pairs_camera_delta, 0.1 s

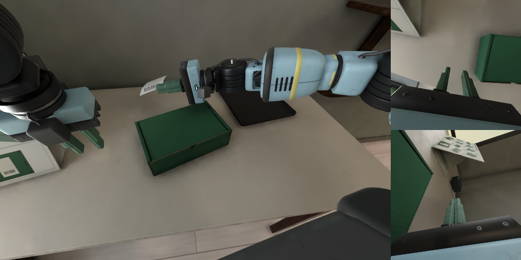R -100 -123 445, -98 10 19, -20 -66 -72, 0. L -220 30 311, -4 57 82, 95 -23 20, 28. Base. Head -17 48. Camera 394, 0 -67 -74

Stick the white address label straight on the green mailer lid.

R: position x=+32 y=+18 z=-13 rotation rx=+0.0 ry=-3.5 rz=-2.8 | L: position x=+11 y=-7 z=+5 rotation rx=-1.0 ry=-0.6 rz=-1.5 | base forward=+0 left=+0 turn_left=+0.0 | head pan=-0.1 tilt=-0.1
